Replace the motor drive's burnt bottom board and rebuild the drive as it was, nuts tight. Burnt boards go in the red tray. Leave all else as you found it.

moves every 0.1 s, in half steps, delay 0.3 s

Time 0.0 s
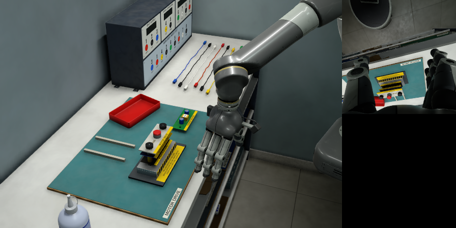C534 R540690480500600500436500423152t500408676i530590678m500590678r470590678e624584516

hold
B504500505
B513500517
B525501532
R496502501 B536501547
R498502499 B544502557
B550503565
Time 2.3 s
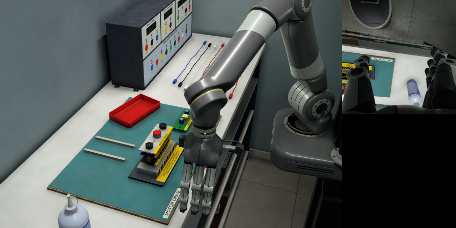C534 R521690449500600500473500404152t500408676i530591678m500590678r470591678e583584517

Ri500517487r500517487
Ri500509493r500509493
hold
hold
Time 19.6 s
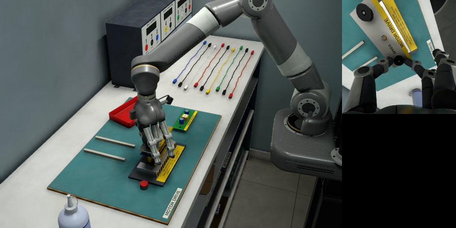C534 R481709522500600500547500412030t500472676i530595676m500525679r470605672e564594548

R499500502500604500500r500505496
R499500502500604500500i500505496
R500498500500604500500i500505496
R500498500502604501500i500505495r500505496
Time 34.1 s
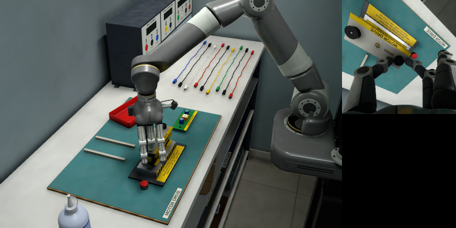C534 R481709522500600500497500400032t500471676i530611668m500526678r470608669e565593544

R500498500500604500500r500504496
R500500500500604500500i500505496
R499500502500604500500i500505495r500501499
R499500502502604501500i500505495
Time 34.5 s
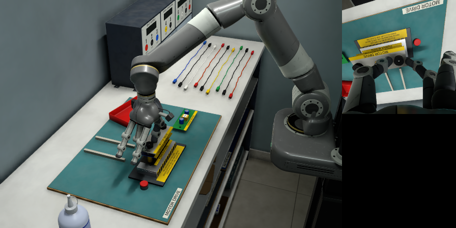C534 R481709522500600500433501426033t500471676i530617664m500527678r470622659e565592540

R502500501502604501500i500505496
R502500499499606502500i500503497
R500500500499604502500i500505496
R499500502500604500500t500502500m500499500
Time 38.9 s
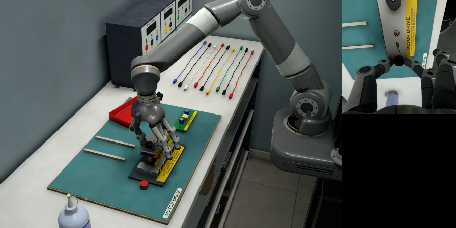C534 R481710522500600500585500448023t500475676i530595676m500522678r470595676e563596553

R500500500500604500500t500497499
R500498500502606501500i500509496r500508496
R500498500502604501500i500519490m500501500r500517491
R500500500500604500500t500499500i500522486m500501500r500517491
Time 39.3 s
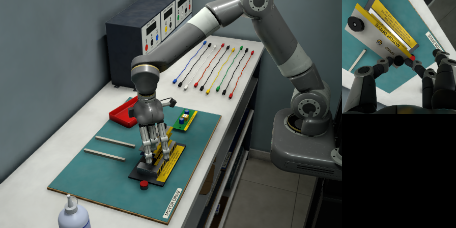C534 R481709522500600500514500401031t500472676i530595676m500526678r470595676e565594546

R499500502500604500500i500518487r500516489
R498500501500606500500i500512491r500514489
R498500499500606500500i500508494r500511491
R500500500500604500500
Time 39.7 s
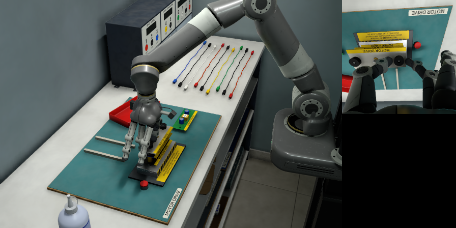C534 R481709522500600500438501422033t500470676i530616664m500527678r470613666e565592540

R502500501502604501500i500502498r500503497
R502500501502604501500r500502499
R500500500499604502500
R500500500499604502500i500503497
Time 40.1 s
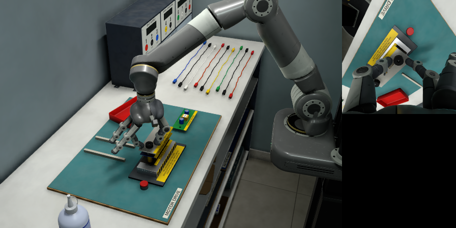C534 R481709522501600500402501482034t500470676i530624658m500527678r470623658e565592537

R502500501500604500500
R502502501500604500500t500504500i500503497m500495500
R500502500500604500500
R500502500500590500500t500504500m500495500
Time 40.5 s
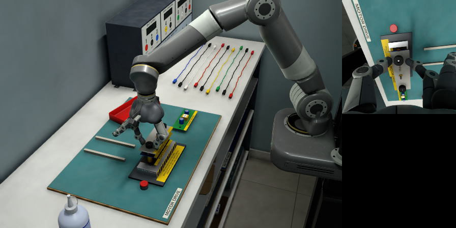C534 R481709522500600500426500567034t500470676i530622659m500527678r470625657e566591530

R500500500502550501500t500504500m500495500
R500500500502500501500t500502499i500502498m500496498r500499501
R499500502500446500500t500507497i500499500m500488495r500496504
R499500502498410499500t500512495i500496503m500480491r500493506
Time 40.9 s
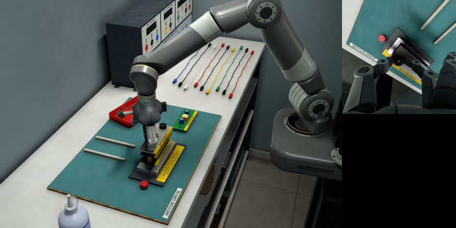C534 R481710522500600500478500598026t500474676i530622660m500523678r470625657e566591526

R500498500500396500500t500514495i500494505m500479491r500491507
R500498500500394500500i500494504m500479492r500490507
R500498500500394500500i500496503r500493505
R500498500500396500500i500496502
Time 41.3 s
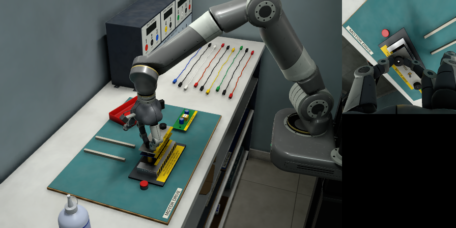C534 R481710522500600500429500570021t500475675i530614666m500520677r470616664e566591529

R500498500500396500500i500495503r500501499
R500498500498396499500
R502498501499394498500i500493504r500503498
R502498501501394498500
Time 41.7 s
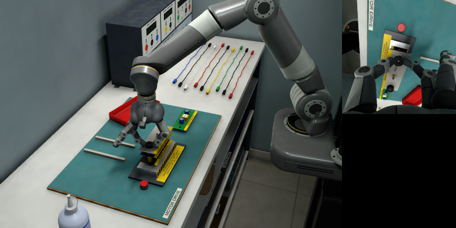C534 R481710522500600501400500507021t500476675i530609669m500520677r470606672e566592533

R502498501500396500500e498504531
R502498501500396500500i500496502r500503498
R502498501500396500500
R502498501500396500500
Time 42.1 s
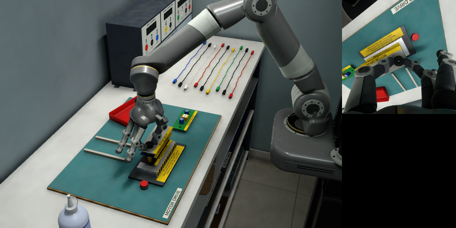C534 R481710522500600500427500432021t500476675i530602673m500520677r470605672e565592538

R502498501500394500500i500497501
R501498502501394498500
R501498502501396498500i500497501
R501496502500396500500i500497501
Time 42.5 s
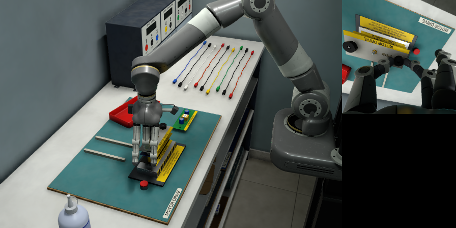C534 R481710522500600500510500400021t500476675i530599675m500520677r470605672e564594546

R501494502500398500500
R501494502500416500500
R499494502500456500500
hold
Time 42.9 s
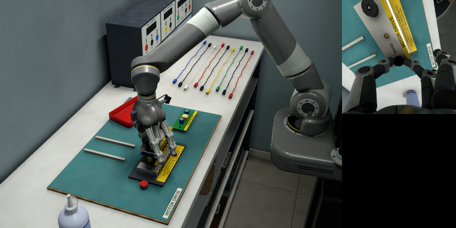C534 R481710522500600500572500431021t500476675i530595676m500520677r470605672e564595550

hold
R502500501500500500500
hold
hold
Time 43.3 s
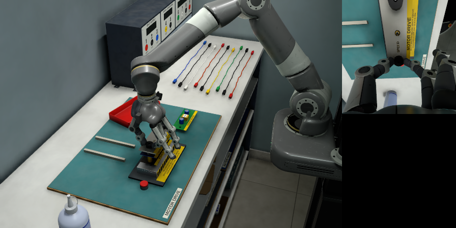C534 R481710522500600500589500455021t500476675i530595676m500520677r470605672e563596553

hold
Rm500480492r500503498
R499496502500502500500t500506498m500490497r500501499
R499494502500510500500t500499500m500500501r500501500
R499496502499546502500t500498500m500501500r500501500
R500496500499586502500t500497500m500502499
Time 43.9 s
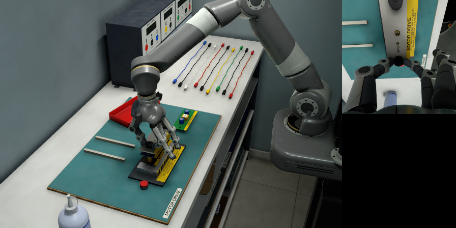C534 R481710522501600500589500455021t500476675i530595676m500520677r470605672e563596553

R501498498500602500500t500496500m500502499
R498500499500604500500i500502499m500503499r500501499
R498500499500606500500t500499500r500502499
R502500501500606500500i500512494m500502500r500509494
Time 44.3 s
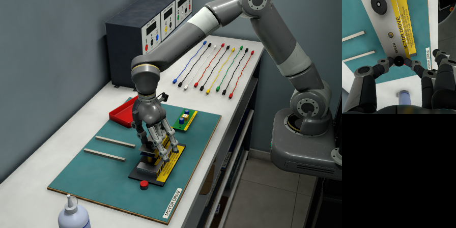C534 R481709522500600500568500427026t500474675i530595676m500523678r470605672e564595551

R502500501502604501500t500500501i500520489m500502501r500514490
R500500500500604500500t500499501i500520488r500511492
R498498499500604500500i500516489r500512490
R500498500500606500500i500510492r500511491
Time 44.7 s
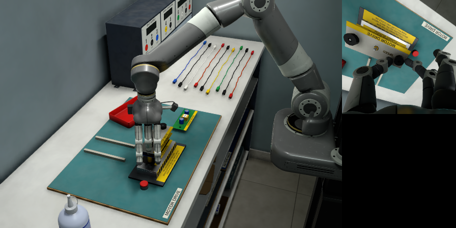C534 R481709522500600500493500400031t500471675i530598674m500526677r470605672e565593545

R500500500500606500500i500507494
R500500500500604500500
R499500502500604500500i500504496r500505496
R501500502500604500500r500505496
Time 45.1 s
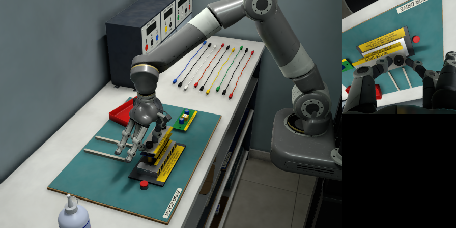C534 R481709522500600500423500437033t500471676i530621660m500527678r470616664e565592539

R502500501500604500500i500504496
R501500498500604500500i500505496
R500502500502604501500
R500502500502604501500t500505500i500503497m500495500
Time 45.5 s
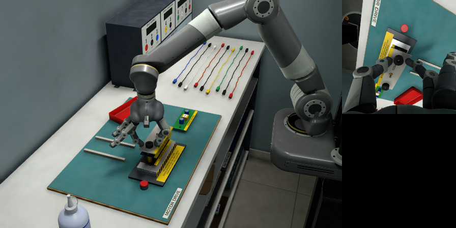C534 R481709523500600500403500522033t500471676i530621660m500527678r470624658e566591533

R502502501500604500500
R502502501500592500500t500505500m500495500
R500500500500550500500t500501500m500499500
R498500499500500500500t500505498i500498502m500494497r500500499
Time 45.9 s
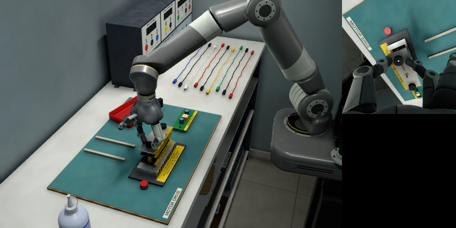C534 R481710522500600500449500586030t500472676i530625657m500525678r470623658e566591527

R499500502500446500500t500510496i500493506m500485494r500497503
R499500502500408500500t500515494m500478491r500493505
R500498500500396500500i500492506r500492506
R500498500500396500500t500515495i500492506m500479492r500492506
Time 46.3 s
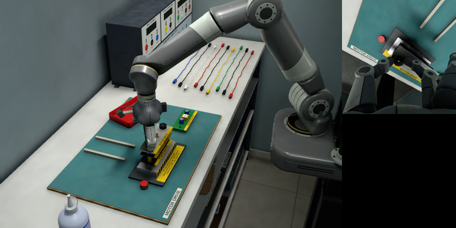C534 R481710522501600500476500597024t500475676i530625657m500522678r470623659e566591526

R500498500500396500500i500492506r500492505
R500498500498394499500i500492505r500492505
R500498500498394499500t500514495i500492505r500492505
R500498500500396500500i500492505r500492505
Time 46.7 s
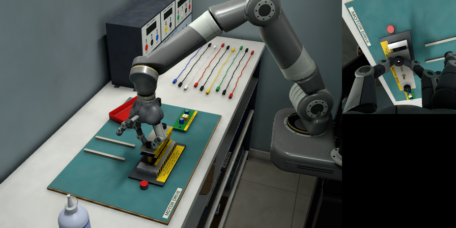C534 R481710522500600501411500546021t500476675i530614665m500520677r470613667e566592532

R500498500500396500500i500492505r500492504
R500498500498396499500i500492505e497504532
R500498500498394499500
R500498500500394500500i500496502r500496502
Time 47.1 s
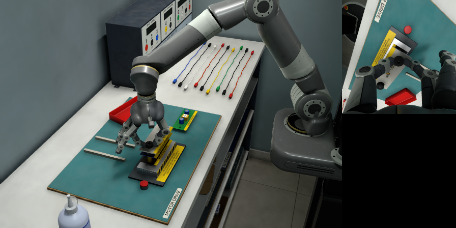C534 R481710522500600501406500467021t500476675i530605671m500520677r470603673e565592537

R502498501500396500500
R502498501500396500500
R502498501500396500500
R502498501500394500500i500499500r500499500
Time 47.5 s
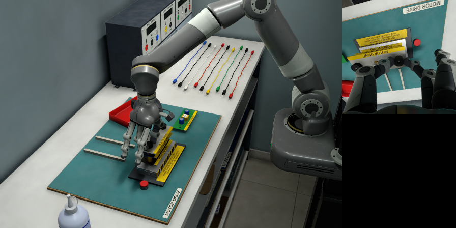C534 R481710522500600500460500408021t500476675i530598675m500520677r470597675e565593543

R502498501501394498500
R502498501500396500500
R500498500500400500500i500498500
R501496502500416500500
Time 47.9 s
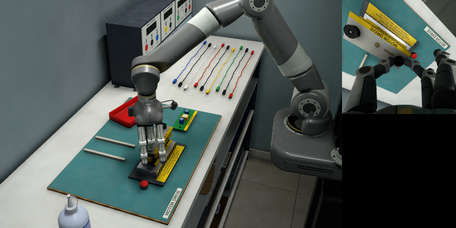C534 R481710522500600500539500408021t500477675i530596676m500520677r470594676e564594549

R499498502500456500500
R500500500500488500500
hold
hold
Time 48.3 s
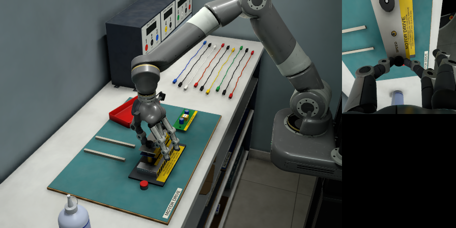C534 R481709522500600500588500453021t500477675i530594676m500520677r470594676e564596553

R500492500t500513496m500481493
R500484500t500511496m500483494
R500476500t500510497m500485495
R501472498500506500500t500508497m500486495
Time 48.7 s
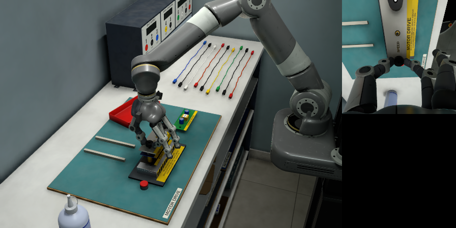C534 R481709522500600500589500455021t500477675i530594676m500520677r470594676e564596553

R498472491500530500500m500487496
R495476482500556500500t500507498m500488496
R492486477500572500500
R490494475500580500500m500489496
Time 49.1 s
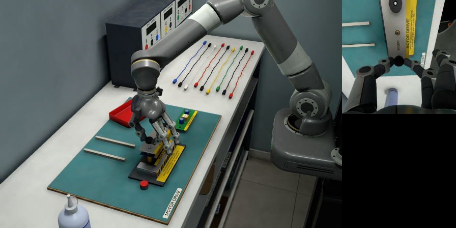C534 R481704522500600500588500453021t500477675i530594676m500521678r470594676e566594552

R491498473500588500500t500507498
R492500471500594500500
R490500468500596500500
R490500468500598500500
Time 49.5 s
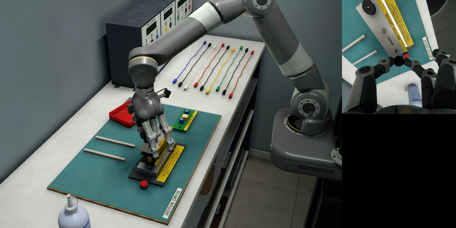C534 R479701517500600500545500411022t500476675i530594676m500521678r470594676e565593545

R492500471500598500500
R492500471500596500500
R492500471500596500500
R490500470500598500500
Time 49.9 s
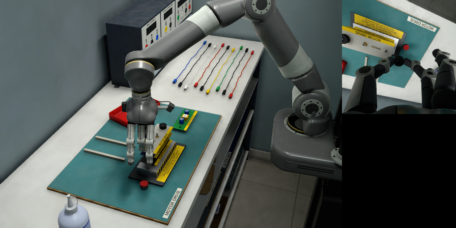C534 R477701510500600500482500402022t500476675i530594676m500521678r470594676e564593539

R490500470500598500500
R492500471500596500500
R492512471501594502500
R492536471501592502500
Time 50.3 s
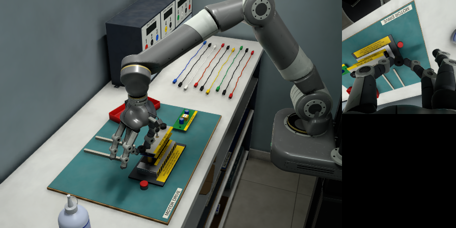C534 R475701504500600500419500441022t500476675i530594676m500521678r470594676e562594532

R492560475500578500500
R494584486500550500500e468528487
R498596493499528502500
R501600498
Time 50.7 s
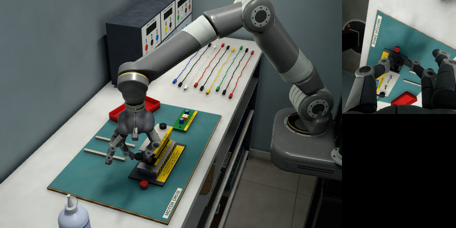C534 R473704497500600501401500511022t500476675i530594676m500521678r470594676e559596524

R502592501499502502500
R500578500
R500556500
R502534501
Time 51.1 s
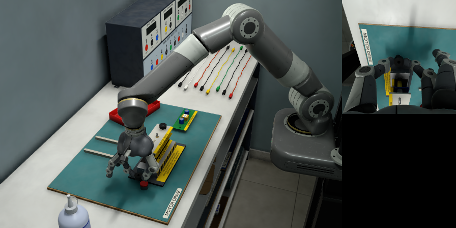C534 R472725495500600501407500536022t500476675i530594676m500521678r470594676e551603521

R502516501
hold
R500500500
hold
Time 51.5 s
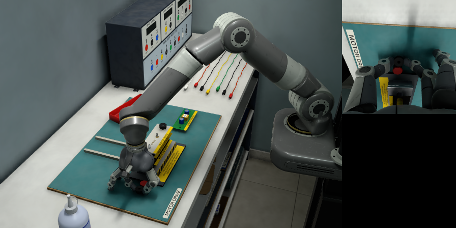C534 R473739495500600501407500536022t500476675i530594676m500521678r470594676e546609520

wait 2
Rt500504499m500494498
R500498500t500501500m500499500
R500496500t500499500m500501500
R500494500t500497500m500502500
R500482500t500496500m500503500
R500464500t500494500i500507497m500506500r500507497
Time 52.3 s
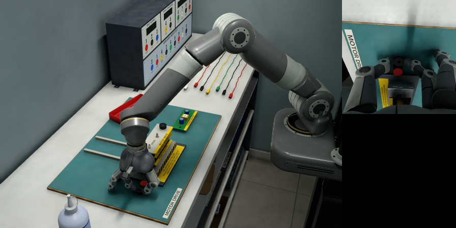C534 R473739495500600501407500536024t500475676i530594676m500522678r470594676e546609520

R500436500i500515492r500518490
R501414502i500522488r500520489
R501402504501508498500i500517489r500518488
R504400509501518498500i500513491r500514490
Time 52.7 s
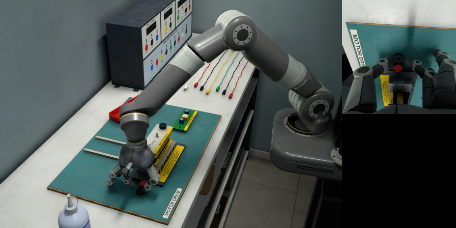C534 R473733495500600500407500536032t500471676i530597675m500526678r470598675e548607521

R509408521501544498500i500509492r500509492
R513422535500570500500i500507494r500506495
R516454546500590500500i500505496r500503497
R519484553501600498500
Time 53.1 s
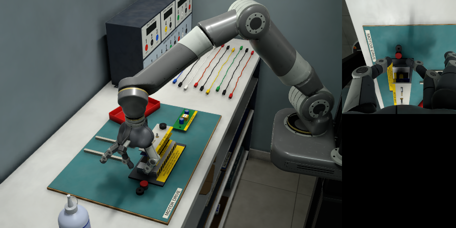C534 R473709497500600501415500552037t500469676i530620661m500529678r470621660e559597522

R519498553501602498500
R517500552500604500500
R519500551500604500500
R519500551500604500500
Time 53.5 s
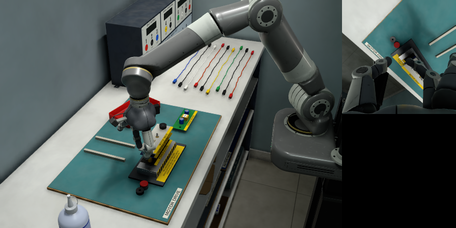C534 R477703507500600500463500593037t500469676i530625657m500529678r470624657e565593522

R519500553502604501500
R520500553502604499500
R519498553500604500500
R519500551500602500500
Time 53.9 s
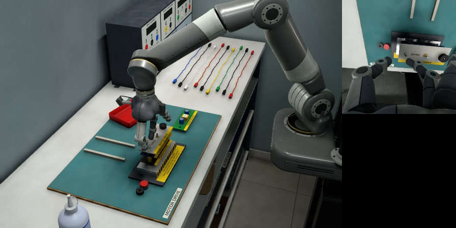C534 R481703518500600500542500591037t500469676i530625657m500529678r470624657e569590521

R520500553502604499500e510494503
R519500553502604499500
R519500553500602500500
R518500548500598500500
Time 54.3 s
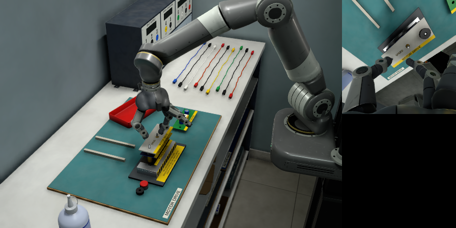C534 R486703532500600500598500522037t500469676i530625657m500529678r470624657e573588521

R515500537502574501500e497506466
R508502523502548499500e490516439
R505500514501536498500e486524432
R506500516500534500500e484528431
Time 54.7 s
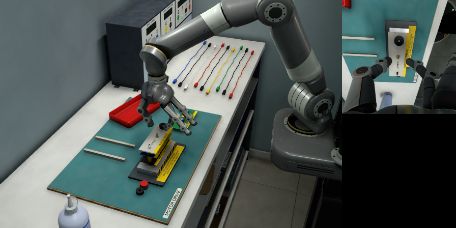C534 R489703541500600500590500457037t500469676i530625657m500529678r470624657e574587521

R509500521502536501500e479534426
R510502525502546501500e470552415
R509504527500552500500e459570410
R508506525500548500500e456576419
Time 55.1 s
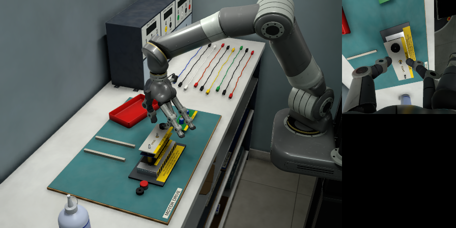C534 R491703546500600500571500430037t500469676i530625657m500529678r470624657e570594502

R506508522500540500500e461572439
R505506514500524500500e474548466
hold
hold
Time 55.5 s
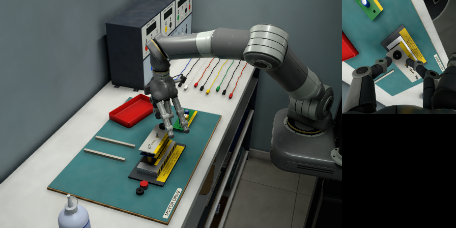C534 R492704551500600500544500410037t500469676i530625657m500529678r470624657e563606488

hold
hold
R499512502e494512492
R501524502t500504500m500496500e487524486
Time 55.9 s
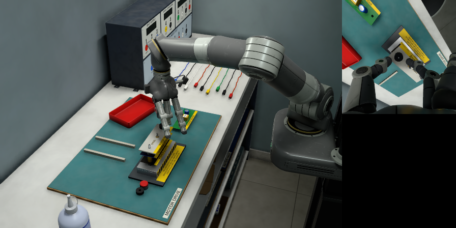C534 R493704552500600500538500408037t500469676i530625657m500529678r470624657e560612484

R500528500t500505500m500495500e485528486
R500524500t500505500m500495500e487526486
R501514502t500505500m500495500e491522487
Rt500505500m500495500e494516490
